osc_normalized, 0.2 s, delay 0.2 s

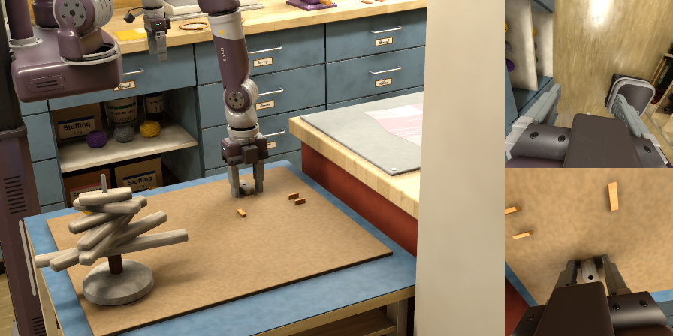R 336 -387 24, 1 0 -100, -100 4 -1, 47. L 398 503 129, 0 0 -100, 0 -100 0, 94. Base. Camera -216 -1813 737, 34 85 -40, 92 -39 -5

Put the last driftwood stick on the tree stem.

[0.002, -0.003, 0.001, 0.000, 0.000, 0.000, 0.86, 0.000, 0.000, 0.000, 0.000, 0.000, 0.000, -1.00, 0.000, 0.000, 0.000]
